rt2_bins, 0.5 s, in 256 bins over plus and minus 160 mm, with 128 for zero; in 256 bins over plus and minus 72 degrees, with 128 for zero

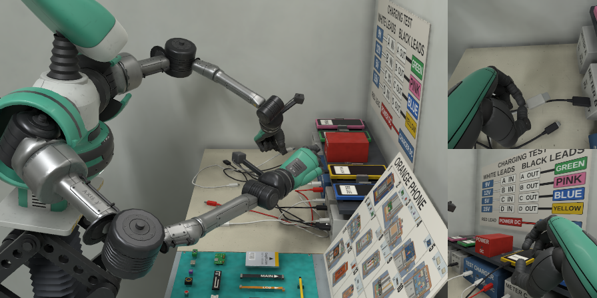R 597 81 178, 23 85 -48, 69 20 70, 7, tips 17 31 106, 18 63 107, 6 43 74, -10 40 66, -21 39 60. L 548 420 69, 37 11 -92, 46 -88 8, 0, tips 17 -38 106, 19 -53 108, 6 -44 67, -10 -42 60, -22 -40 54. Base. Camera 504 -1184 714, -8 93 -36, 100 8 -2

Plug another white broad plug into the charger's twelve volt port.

0 129 129 128 127 128 128 238 128 128 128 128 128 128 128 128 128 128 128 128 128 128 128 158 48 105 128 128 92 255 128 127 127 128 129 128 128 128 126 128 127 126 128 127 126 128 128 128
